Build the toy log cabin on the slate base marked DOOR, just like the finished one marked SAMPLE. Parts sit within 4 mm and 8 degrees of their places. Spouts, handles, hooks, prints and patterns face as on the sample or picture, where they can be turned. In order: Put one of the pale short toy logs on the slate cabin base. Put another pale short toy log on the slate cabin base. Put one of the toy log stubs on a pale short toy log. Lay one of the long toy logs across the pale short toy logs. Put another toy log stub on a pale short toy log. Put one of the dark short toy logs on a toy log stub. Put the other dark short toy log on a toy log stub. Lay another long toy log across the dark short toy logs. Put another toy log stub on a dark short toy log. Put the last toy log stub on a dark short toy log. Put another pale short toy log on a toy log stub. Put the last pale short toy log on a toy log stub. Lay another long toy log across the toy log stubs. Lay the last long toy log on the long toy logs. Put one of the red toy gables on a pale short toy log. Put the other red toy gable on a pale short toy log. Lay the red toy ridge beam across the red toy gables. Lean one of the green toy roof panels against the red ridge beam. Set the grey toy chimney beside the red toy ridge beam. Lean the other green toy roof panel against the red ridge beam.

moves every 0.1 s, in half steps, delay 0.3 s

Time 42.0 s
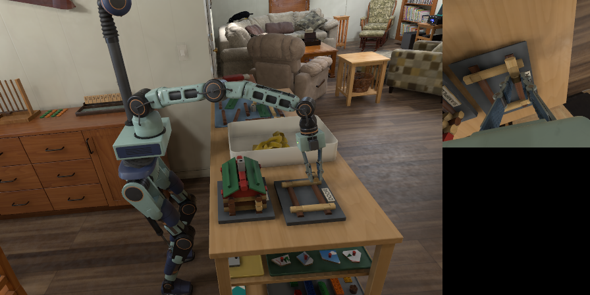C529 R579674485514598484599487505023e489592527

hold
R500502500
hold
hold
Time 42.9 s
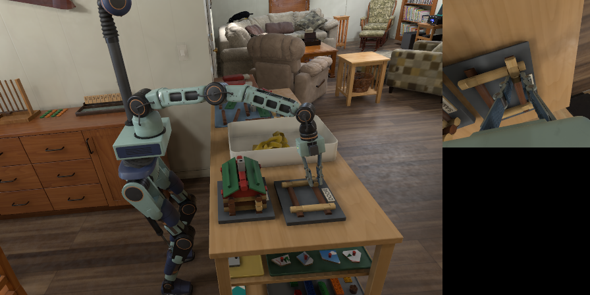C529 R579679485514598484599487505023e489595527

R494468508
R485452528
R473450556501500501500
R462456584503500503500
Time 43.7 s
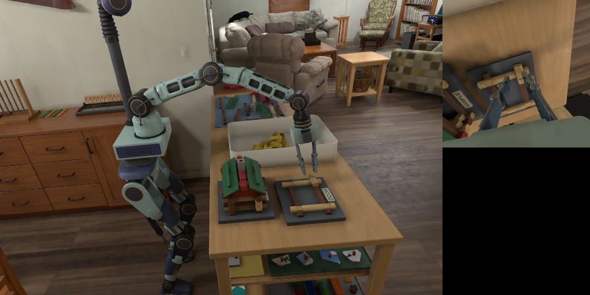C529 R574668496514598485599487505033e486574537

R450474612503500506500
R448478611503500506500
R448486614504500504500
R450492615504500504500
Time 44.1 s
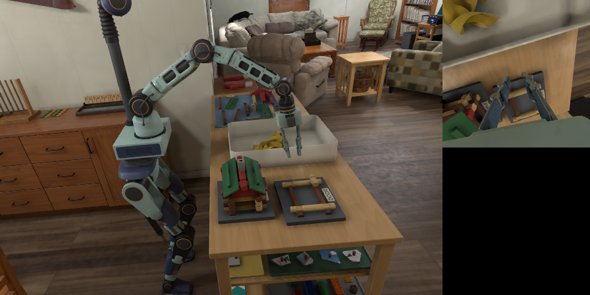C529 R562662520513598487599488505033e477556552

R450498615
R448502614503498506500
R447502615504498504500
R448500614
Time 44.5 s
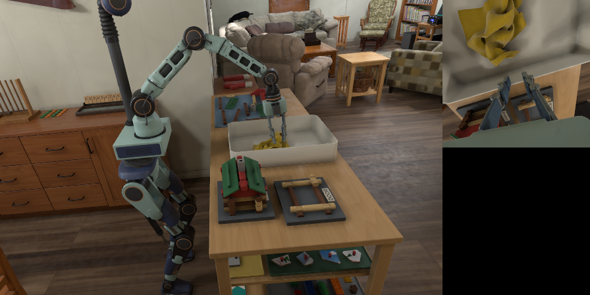C529 R551658545511599489599490505033e468546564

R451500614503500503500e468486536
R450502615504500504500
R450502612504500504500
R448500614504498504500
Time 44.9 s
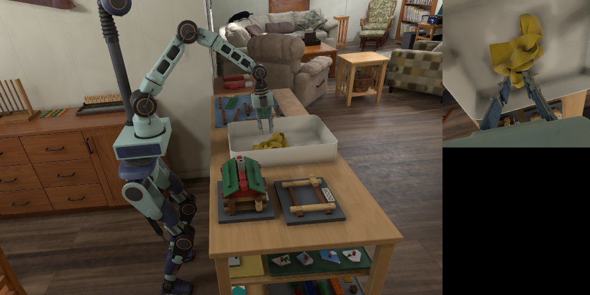C529 R539659570509599490599492506033e460541575

R448500616
R450502615503500503500
R450504615503500503500
R450508612503498503500
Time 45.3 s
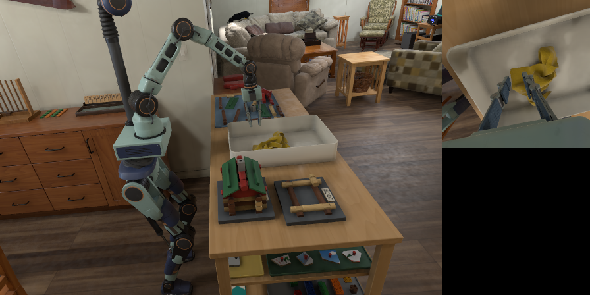C529 R527659595506600493600494506033e453539583

R448516614504498504500
R450522612
R451526614504500502500
R450526612504500502500
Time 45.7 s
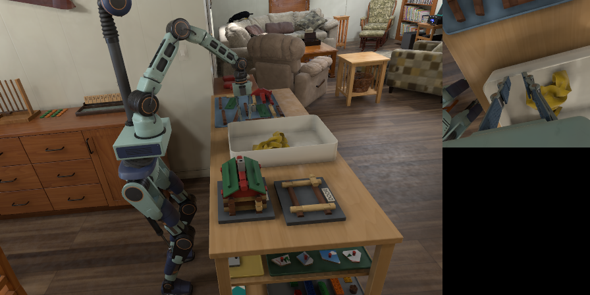C529 R515660620505600494600496507033e447540593

R450528612504500502500
R451528611504498502500
R450526612504498504500
R450526609
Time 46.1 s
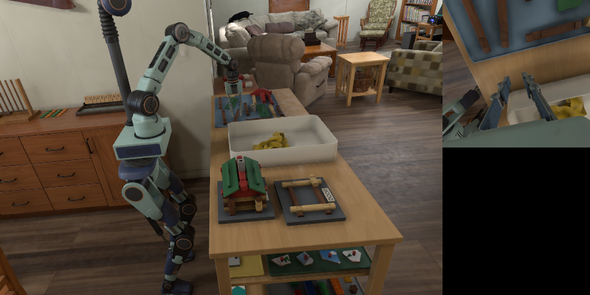C529 R504665644503600496600497507033e444546604

R454526602504500502500
R459524590
R467524570504500502500
R479522548
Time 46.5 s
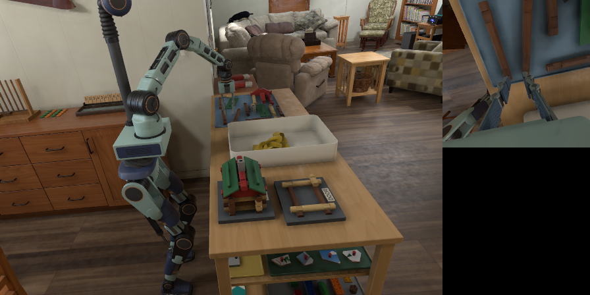C529 R493671668500600497600500508033e441555615

R488518528
R494510514
R498504504
hold
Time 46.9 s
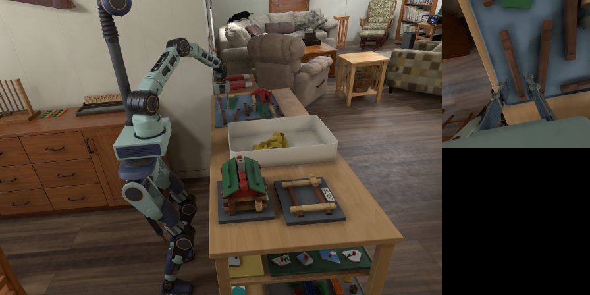C529 R485676684499600499600501507033e439564623

R501500499
hold
R501510499
R503526500
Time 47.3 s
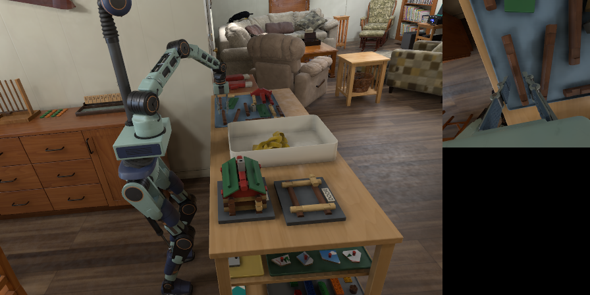C529 R484677685499600500600501508033e439566624

R503536500
R501534499
R500524497501498499467
R500512500
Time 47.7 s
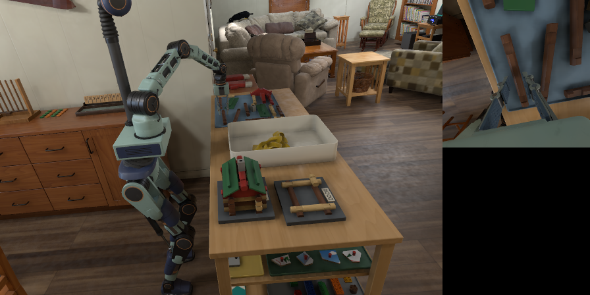C529 R484680685499600500600501508033e439567624

hold
hold
hold
hold
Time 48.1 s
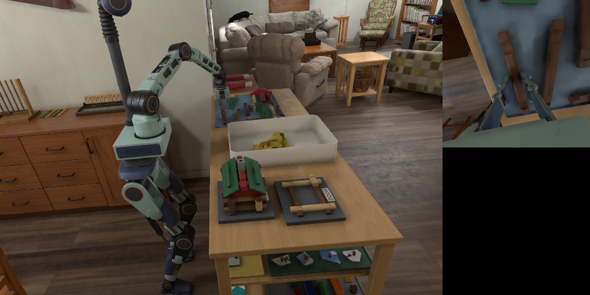C529 R485685685500600500600500508023e440570625

hold
R503480492
R508460479
R515446455
R521446430
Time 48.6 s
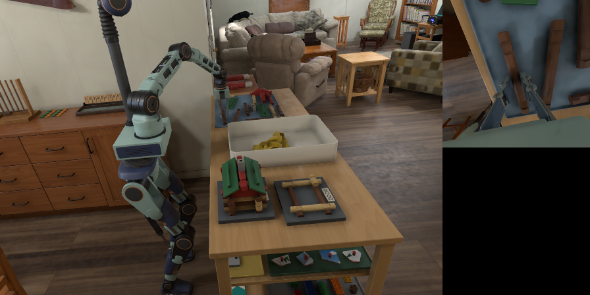C529 R485685685500600500600500508022e440570625

R529444409
R532444397499502501500
R532446395
R532448395
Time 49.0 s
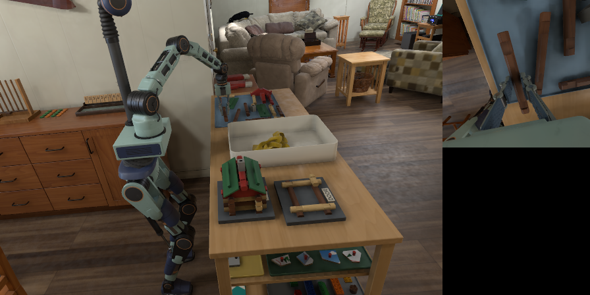C529 R488675676500600501600499508022e440559619

R533452393
R535458389
R536474385
R535490386
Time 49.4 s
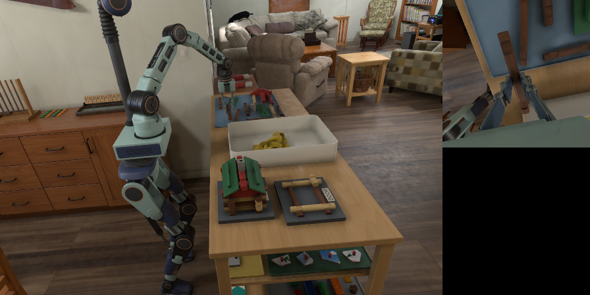C529 R495664654500600501600500508022e440544605

R536500385
R536500385
R538500383
R538500383
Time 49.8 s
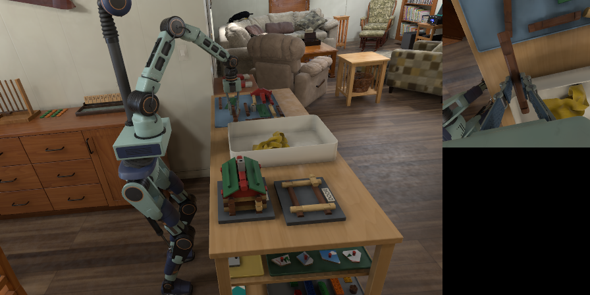C529 R503658629500600501600500508022e442536592

R536502382
R535502383500502500500
R535502383
R538500383
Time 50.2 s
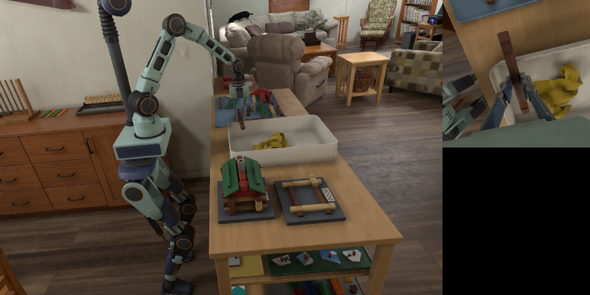C529 R512658604500600501600500508022e446534582

R538500383
R535500383
R536500382
R536502382
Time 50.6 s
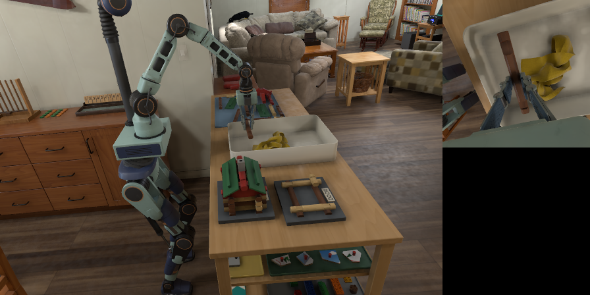C529 R520658578500600502600500507022e452534572

R536502382499500499500
R535500383
R535500386
R536502385e532528441
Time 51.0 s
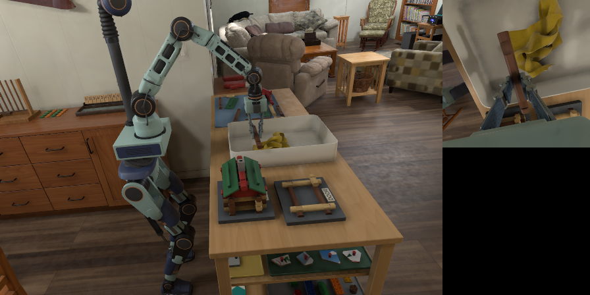C529 R528658553499600502600500507022e459537562

R536502385
R536502382499502499500
R536510385
R535520386
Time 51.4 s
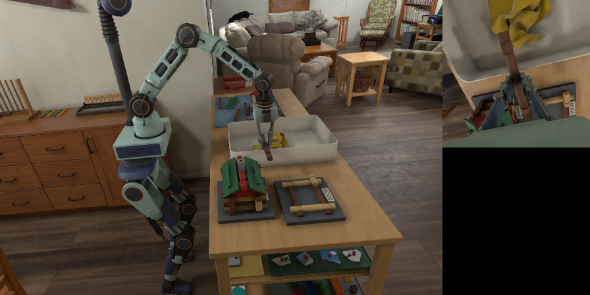C529 R537659528500600501600500507022e466542550

R535530389
R533534390
R532536395
R530534404
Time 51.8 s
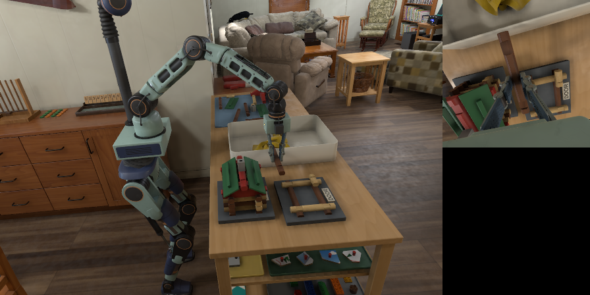C529 R545661502500600501600500506022e474554536

R526532423
R520530442
R513522465
R509514480
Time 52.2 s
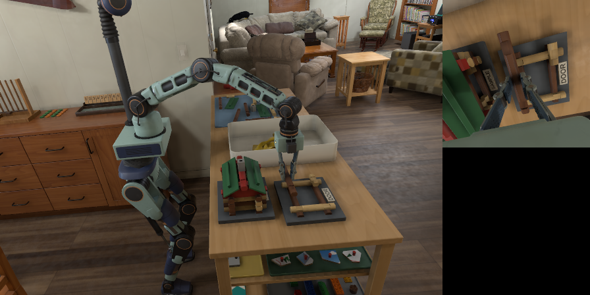C529 R552668479500600502600500506022e481572521

R504506493
hold
hold
R500510500
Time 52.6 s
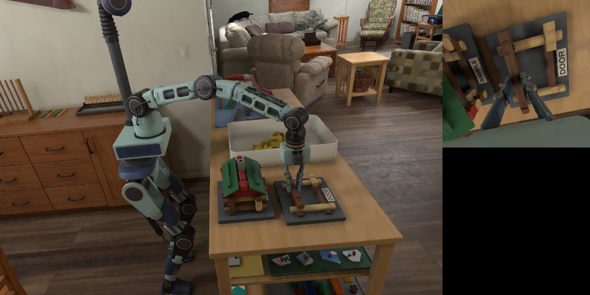C529 R555674470500600501600500506022e482585515

R500518500
R500522500
R500520500
R500516500
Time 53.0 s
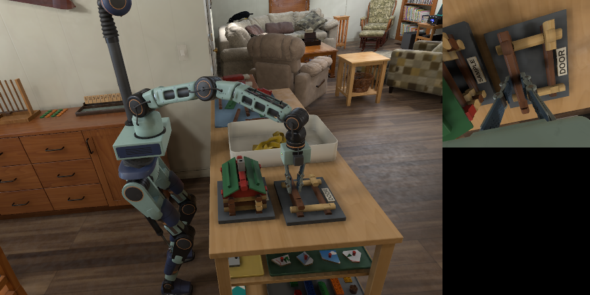C529 R556675470501600501600499506022e482585514

R501510501
hold
hold
R500502500
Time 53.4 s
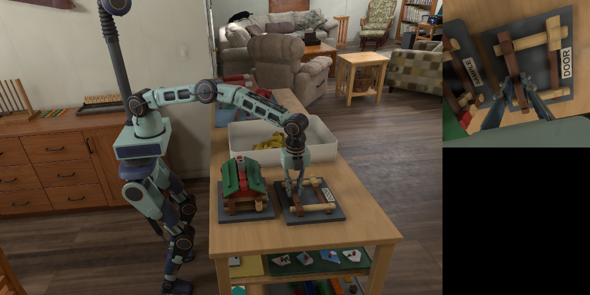C529 R556679470500600501600500506022e483588514

hold
R500502500500502500510
hold
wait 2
R500496500
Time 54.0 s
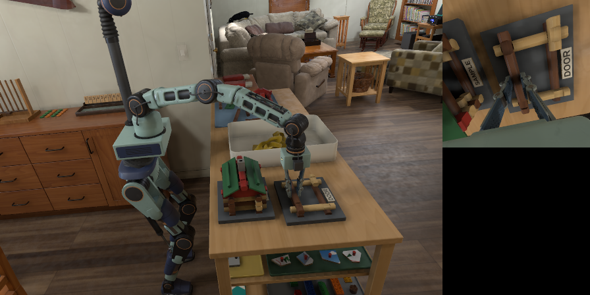C529 R556679470500600501600499505022e483588514

R499478501
R497458508500498500500
R491448534500492500500
R485450565501486499500
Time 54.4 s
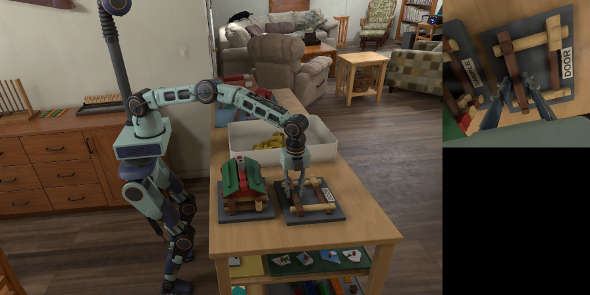C529 R556679470500600501600500505032e483588514

R478460593501482499500
R472474607501482499500
R471482614503482497500
R469482618503480497500
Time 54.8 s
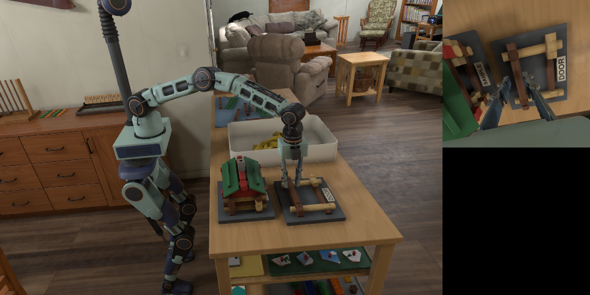C529 R554670478501600501599499511032e481574520

R469482618503480500500
R471482617503480500500
R471482617503482497500
R469482618503482497500
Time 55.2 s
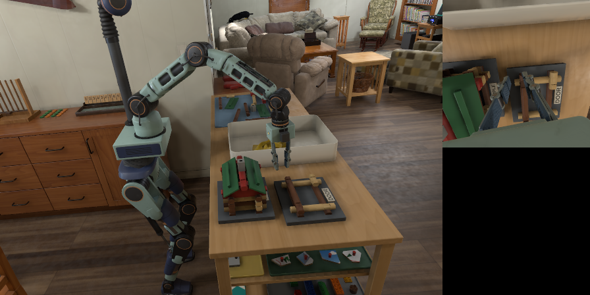C529 R547665502504600503597496525032e474554534

R471484617503480497500
R472488615503480497500
R471492617501482499500
R471496620501480499500
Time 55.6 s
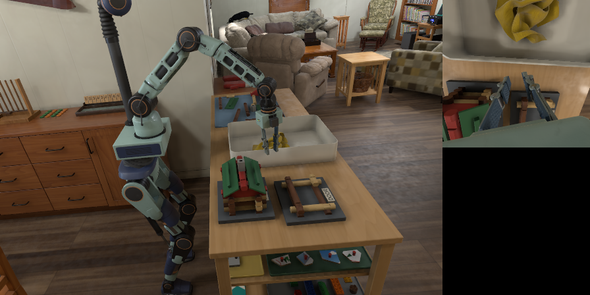C529 R540661528506600505592493539032e466542545

R471500620503480497500
R471500617503482497500
R471498617503482497500
R471500620503480497500
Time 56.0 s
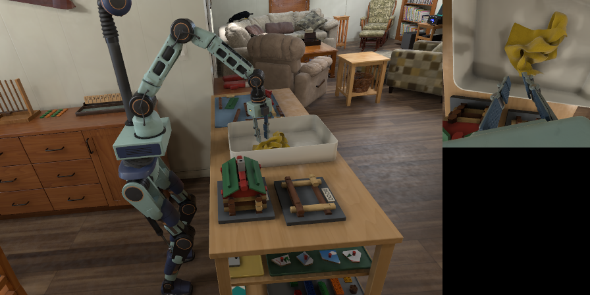C529 R533659554507600506585491552032e459536555

R472500618502480496500
R471500620502480496500
R471498620502480496500
R469498618502480496500
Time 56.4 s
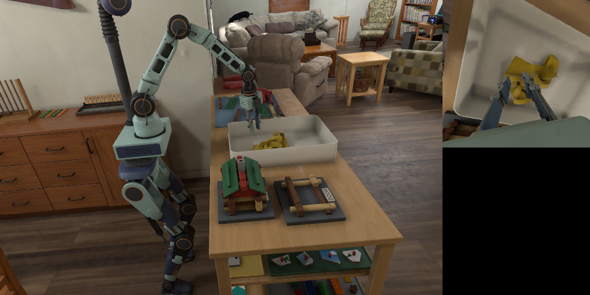C529 R526659579509599509576488563032e454533563

R469500618502482496500
R469502618502482496500
R472506618502480496500
R471512617502480496500
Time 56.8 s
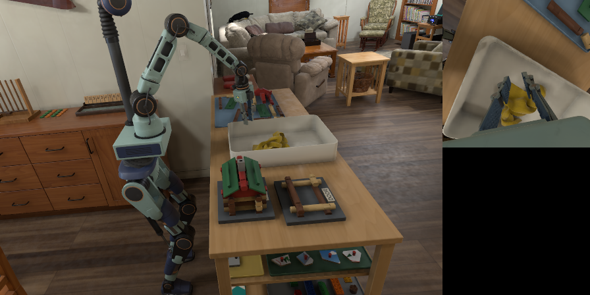C529 R519658605510599511565485574032e450532572

R471518617502482496500
R471520617500480494500
R471520617500480494500
R471522614502482493500
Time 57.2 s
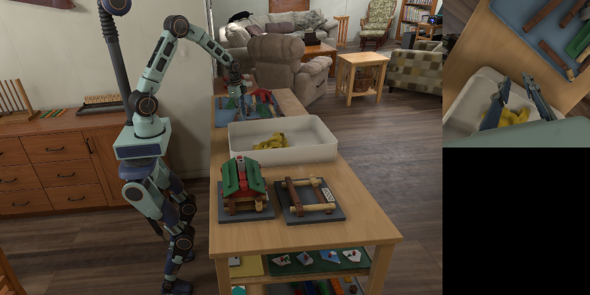C529 R512660631512598513553483583032e448535583

R471522617503482494500
R471520617500480494500
R472520615500480494500
R471522617502480493500
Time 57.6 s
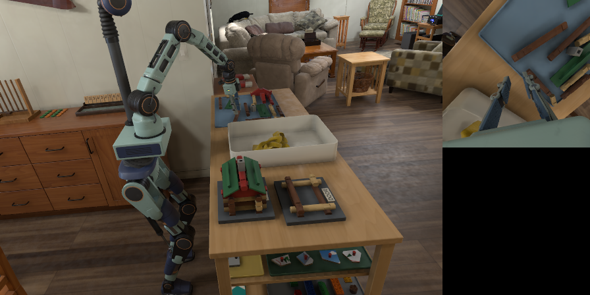C529 R505664656514598514540481590032e447542597

R471522614502482493500
R469522615502482493500
R472520610502482493500
R474520603502482496500
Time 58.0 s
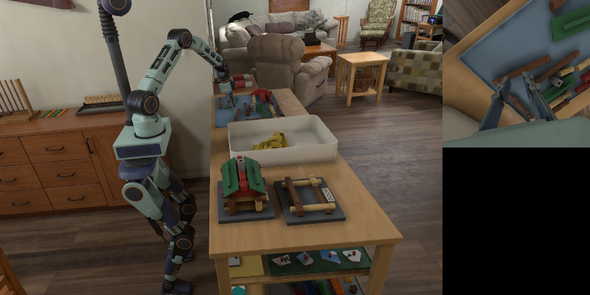C529 R499669681515597516526480595032e445553611

R478516584502486496500
R486512563502490496500
R489506544502492496500
R494504525
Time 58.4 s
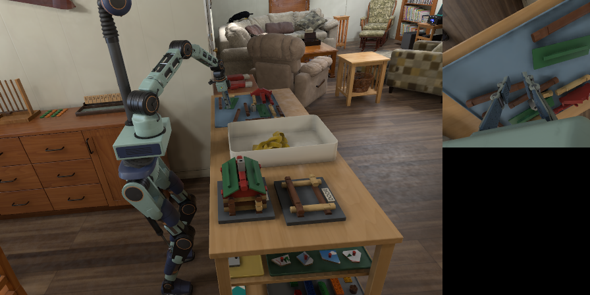C529 R492674705517597518512480597032e442568623

R497502511
hold
hold
hold
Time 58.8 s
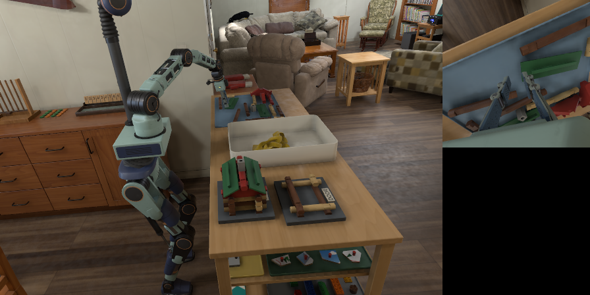C529 R489676716518596519506480598032e440577628

hold
B500503500
B500507500
B500511500
B500515500
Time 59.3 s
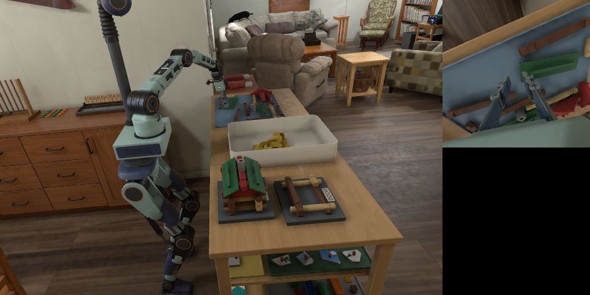C529 R489676716518596520506479598032e440577628

B500520500
B500524500
B500527500
B501530500
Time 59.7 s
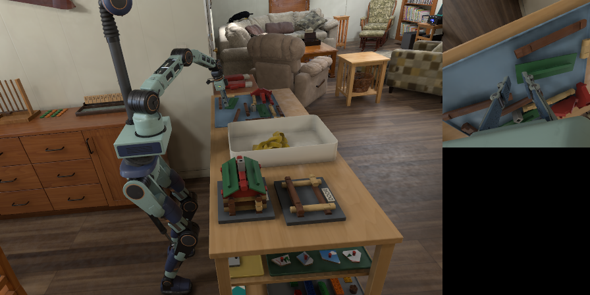C529 R489676720518596520506479598032e440577633

B501532501
B500534501
B500536500
B500537500
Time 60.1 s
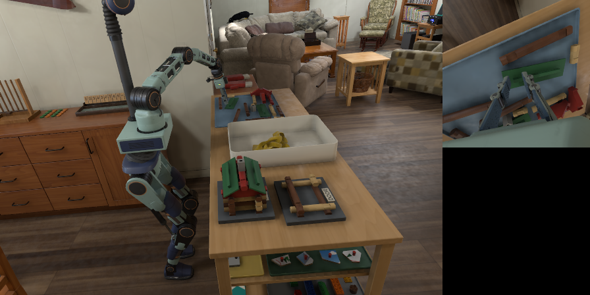C529 R489675732518596520506479598032e440577644

B501537500
B500537500
B500536500
B500535500
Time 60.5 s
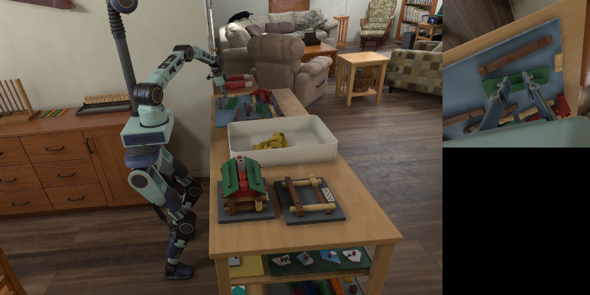C529 R488676748518596520506479598032e439577660

B501534501
B501531501
B500528500
B500525500
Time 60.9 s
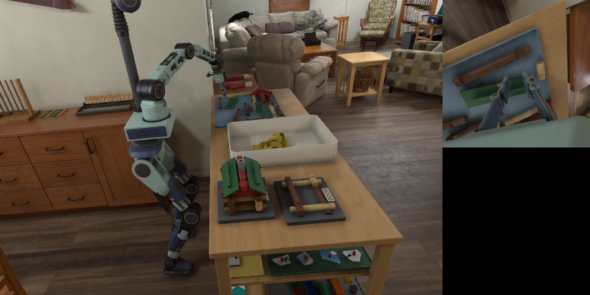C529 R487676764518596520506479598032e438577676

B500521500
B500517500
B500513500
B500509500
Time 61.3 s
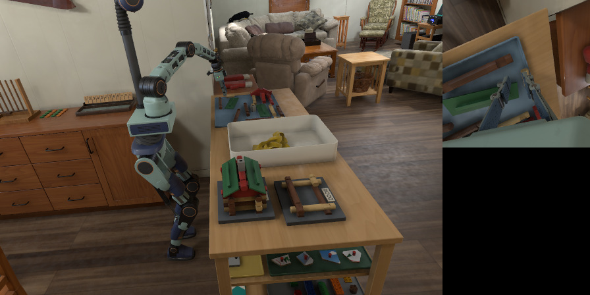C529 R486676776518596520506479598032e438577689

hold
hold
hold
hold
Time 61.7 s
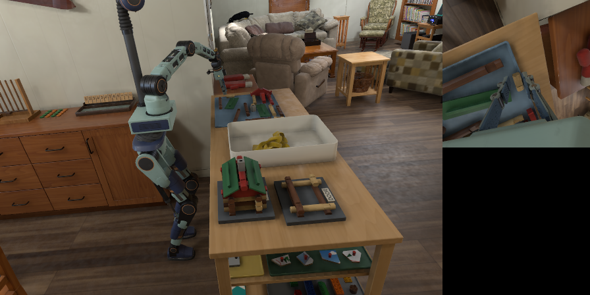C529 R486676783518596520506479598032e437577695

hold
R507508499
R511516497
R511528500
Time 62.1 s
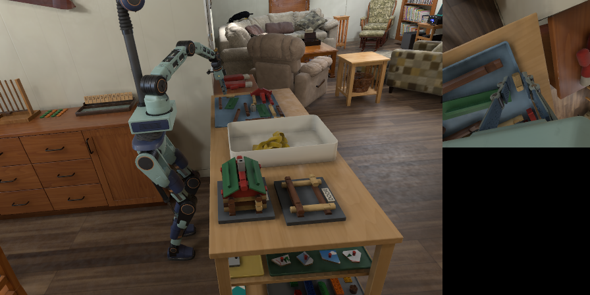C529 R486676783518596520506479598032e437577695

R508530506
R506530506
R506524506
R503516503
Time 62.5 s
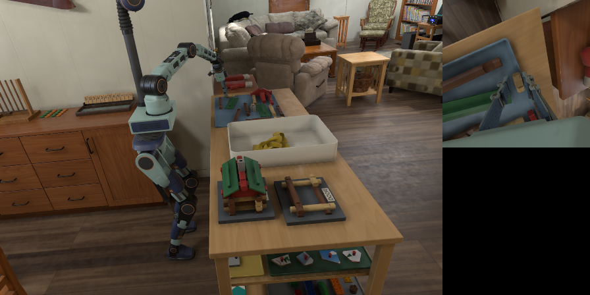C529 R488680783518596520506479598032e439580695

R501508501
hold
hold
R500500500500500500468
